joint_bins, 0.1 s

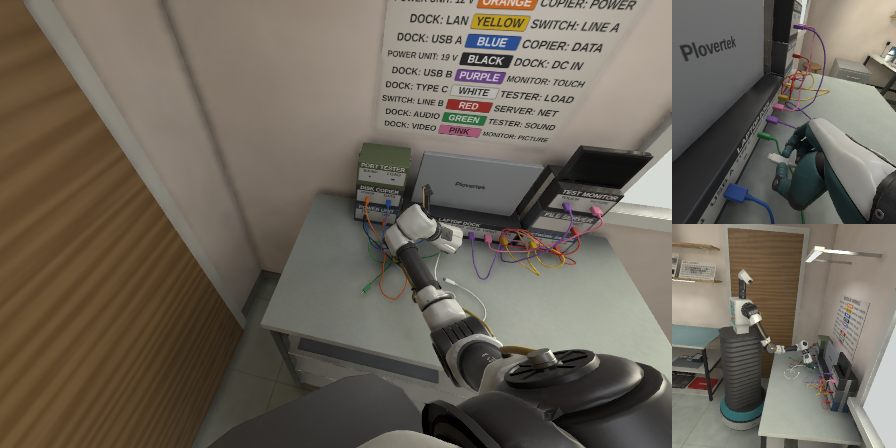R joints 17 21 71 -27 -88 131, 442 -546 850, 36 -32 -88, -61 -79 4, 2, tips 19 34 107, 18 57 109, 6 45 63, -10 43 56, -22 41 51. Torso joints 396. Base. Head -21 47. Camera 71 -34 1498, 63 -25 -74, -37 -93 0

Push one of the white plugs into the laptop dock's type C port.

132 128 119 128 135 127 0 128 128 128 128 128 128 128 128 128 128 128 128 128 128 128 128 128 128 128 128 128
